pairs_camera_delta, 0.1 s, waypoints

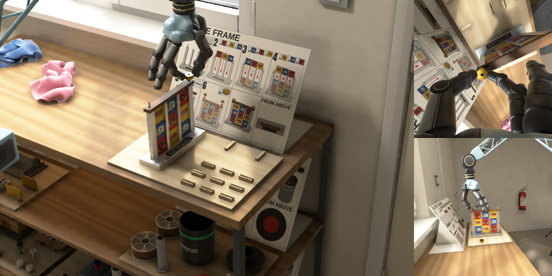R -53 -184 1911, 4 86 52, -91 24 -34, 19, tips 0 -24 176, 30 99 175, 0 18 177, -30 95 176. Camera 1075, -3 -85 -53

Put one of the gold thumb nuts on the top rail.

position x=+0 y=+2 z=+2 rotation rx=+0.8 ry=-0.2 rz=+0.0 grip=-14 thumb thumb_x=+0 thumb_y=+7 thumb_z=-2 index index_x=+0 index_y=+0 index_z=+0 middle middle_x=+0 middle_y=-11 middle_z=-4 ring ring_x=+0 ring_y=-1 ring_z=+0
